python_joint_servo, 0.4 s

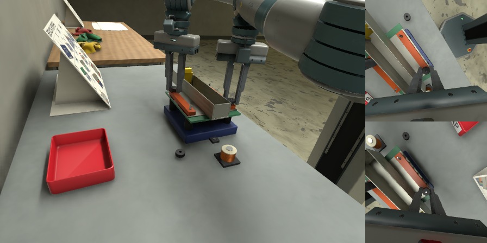R joints 103 22 -104 92 -78 81 9, 634 -81 910, 0 0 -100, 84 -54 0, 24. L joints 90 19 -84 118 93 -95 -4, 472 14 911, 0 0 -100, -97 22 0, 24. Torso joints 619. Base. Camera 736 569 1175, -18 -84 -51, -98 17 7
right.servo_j([1.803, 0.390, -1.824, 1.602, -1.362, 1.407, 0.165])
right.gripper.move(0.024)
left.servo_j([1.577, 0.339, -1.471, 2.055, 1.622, -1.659, -0.077])
left.gripper.move(0.024)
torso.move(0.619)
base.move(0.000, 0.000, 0.000)

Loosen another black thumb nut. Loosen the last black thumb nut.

right.servo_j([1.758, 0.400, -1.756, 1.601, -1.402, 1.451, -0.929])
right.gripper.move(0.013)
left.servo_j([1.599, 0.343, -1.497, 2.062, 1.624, -1.632, 1.004])
left.gripper.move(0.014)
